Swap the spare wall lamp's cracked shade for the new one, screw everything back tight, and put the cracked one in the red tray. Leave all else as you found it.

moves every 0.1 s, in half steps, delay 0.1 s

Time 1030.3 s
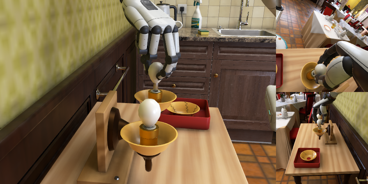C520 R512553433500600500564500423035t522537677i534594678m509593678r486560579l469560572e587489479

R502506501
R503506503
R503506503
R501506503
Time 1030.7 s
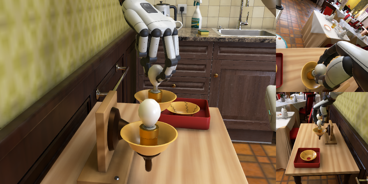C520 R512555433500600500564500423035t522537677i534594678m509593678r486560579l469560572e588489479

R502504501
R502504501
R504502501
R503502503
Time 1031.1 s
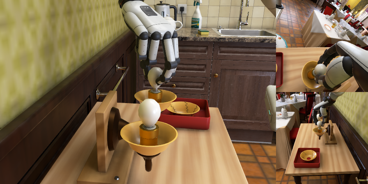C520 R512556433500600500564500423035t522537677i534593678m509593678r486560579l469560572e587489479

hold
hold
R503502503502520501500
R503502503502540501500
R503502503499558502500
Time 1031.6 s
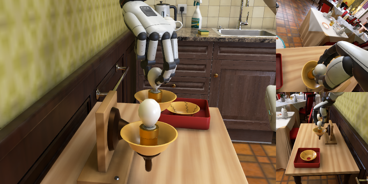C520 R512556433500600501553500415035t521537677i534593678m509593678r486560579l469560572e591485480

R503502503499572502500
R503502503499578504500
R503502503499580504500
R503502503499582504500
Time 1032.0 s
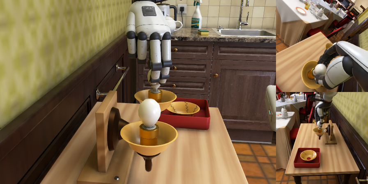C520 R511556433501600501507500400035t522537677i534593678m509593678r486560579l469560572e602475484

R503502503499582504500
R503502503499576504500
R503502503500570504500
R503502503501562503500
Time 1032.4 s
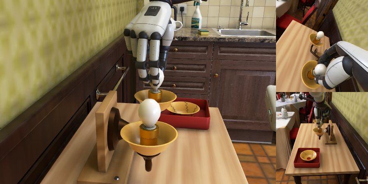C520 R511556433501600500445500417035t522537677i534593678m509593678r486560579l469560572e622463487

R503502503501556503500
R503500503501550503500
R503500503501546503500
R501500503501542503500
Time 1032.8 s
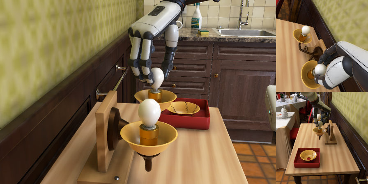C520 R511556433501600499417500444035t523537677i534594678m509593678r486560579l469560572e630461486

R502500501501538503500
R502500501501536503500
R502500501502536501500
R504500501502540501500
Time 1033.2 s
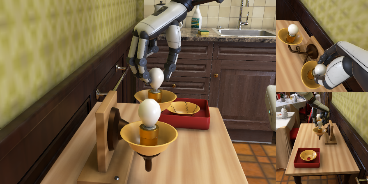C520 R511556433500600499406500467035t523537677i534594678m509593678r486560579l469560572e633460486

R504500501502542501500t501523494m499490497
R504500501502546501500
R504500501500552500500
R503500503500554500500
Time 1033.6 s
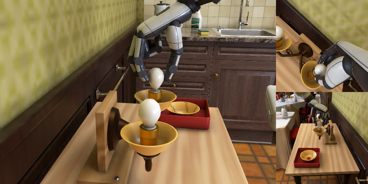C520 R512556433500600500400500499035t522537677i534594678m508593678r486560579l469560572e634460484

R501498503502550501500
R501498503502530501500
hold
R501498503
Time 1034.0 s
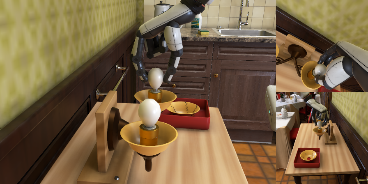C520 R512556433500600500404500528035t522537677i534594678m508593678r486560579l469560572e631461480

hold
Rt501517496i499491498m500492497
Rt500506499i500497499m500497499
Rt500499500i500501500m500501500
Rt500499500i500501500m500501500
R502498501500494500500t500499500i499502500m500502500
R502498501500476500500t500498500i500502500m500502500
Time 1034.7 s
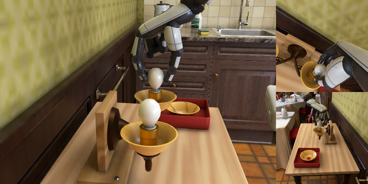C520 R512556433500600500403500526039t522535677i534596678m508595678r486560579l469560572e631461480

R504498501500458500500t500495500i500505500m500507500r500499502l500499502
R503498503501448498500t499496500r500496505l501496504
R501498503499448497500t499499500m500504500r500498508l501497507
R500496500499452497500r500499506l501499504
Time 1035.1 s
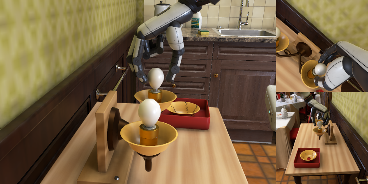C520 R512557433501600501400501496048t522531677i534600678m508601678r486558583l469557575e633460483

R499496502500454496500m500499500r500500503l501499507
R499496502500456496500r500500503l501499506
R497496501500456496500r500500503
R500496500500454494500r500500503
